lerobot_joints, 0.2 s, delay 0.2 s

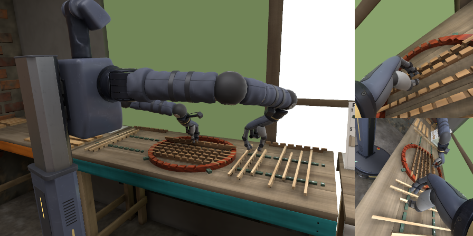R joints 87 76 -101 68 131 -84 -105, 450 -499 915, 0 0 -100, 0 100 0, 24, tips 15 27 124, 23 67 126, 6 67 126, -10 40 66, -21 39 59. L joints 68 -2 -92 68 29 -77 94, 603 -94 826, 6 -4 -100, -98 -21 -5, 7, tips 15 -36 124, 24 -57 126, 7 -58 125, -10 -40 62, -20 -38 55. Torso joints 691. Base. Camera -452 -877 1269, 74 63 -23, 64 -77 -4
{"right_j1.pos": 86.8, "right_j2.pos": 76.0, "right_j3.pos": -101.3, "right_j4.pos": 68.2, "right_j5.pos": 131.5, "right_j6.pos": -83.9, "right_j7.pos": -104.7, "right_grip.pos": 25, "right_thumb_x.pos": 14.7, "right_thumb_y.pos": 27.1, "right_thumb_z.pos": 124.5, "right_index_x.pos": 23.1, "right_index_y.pos": 66.6, "right_index_z.pos": 125.7, "right_middle_x.pos": 5.9, "right_middle_y.pos": 66.5, "right_middle_z.pos": 125.7, "right_ring_x.pos": -10.1, "right_ring_y.pos": 40.3, "right_ring_z.pos": 65.7, "right_little_x.pos": -21.2, "right_little_y.pos": 38.6, "right_little_z.pos": 59.3, "left_j1.pos": 68.0, "left_j2.pos": -2.1, "left_j3.pos": -91.7, "left_j4.pos": 68.4, "left_j5.pos": 29.0, "left_j6.pos": -77.4, "left_j7.pos": 93.5, "left_grip.pos": 7, "left_thumb_x.pos": 14.9, "left_thumb_y.pos": -35.9, "left_thumb_z.pos": 124.5, "left_index_x.pos": 24.3, "left_index_y.pos": -57.4, "left_index_z.pos": 126.2, "left_middle_x.pos": 6.7, "left_middle_y.pos": -58.2, "left_middle_z.pos": 125.2, "left_ring_x.pos": -9.7, "left_ring_y.pos": -40.4, "left_ring_z.pos": 62.0, "left_little_x.pos": -20.3, "left_little_y.pos": -37.7, "left_little_z.pos": 54.7, "t1.pos": 691.0, "forward.pos": 0.0, "left.pos": 0.0, "turn_left.pos": 0.0}

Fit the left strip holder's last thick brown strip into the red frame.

{"right_j1.pos": 86.8, "right_j2.pos": 76.0, "right_j3.pos": -101.3, "right_j4.pos": 68.2, "right_j5.pos": 131.5, "right_j6.pos": -83.9, "right_j7.pos": -104.8, "right_grip.pos": 26, "right_thumb_x.pos": 14.7, "right_thumb_y.pos": 26.9, "right_thumb_z.pos": 124.9, "right_index_x.pos": 23.2, "right_index_y.pos": 66.4, "right_index_z.pos": 125.9, "right_middle_x.pos": 5.8, "right_middle_y.pos": 66.9, "right_middle_z.pos": 126.2, "right_ring_x.pos": -10.4, "right_ring_y.pos": 40.4, "right_ring_z.pos": 65.2, "right_little_x.pos": -20.5, "right_little_y.pos": 38.8, "right_little_z.pos": 58.6, "left_j1.pos": 67.1, "left_j2.pos": -2.5, "left_j3.pos": -92.1, "left_j4.pos": 67.1, "left_j5.pos": 28.2, "left_j6.pos": -76.3, "left_j7.pos": 93.6, "left_grip.pos": 0, "left_thumb_x.pos": 16.9, "left_thumb_y.pos": -53.6, "left_thumb_z.pos": 118.4, "left_index_x.pos": 22.3, "left_index_y.pos": -48.3, "left_index_z.pos": 123.1, "left_middle_x.pos": 6.1, "left_middle_y.pos": -51.6, "left_middle_z.pos": 122.3, "left_ring_x.pos": -9.9, "left_ring_y.pos": -40.5, "left_ring_z.pos": 62.1, "left_little_x.pos": -20.0, "left_little_y.pos": -38.2, "left_little_z.pos": 55.3, "t1.pos": 691.0, "forward.pos": 0.0, "left.pos": 0.0, "turn_left.pos": 0.0}
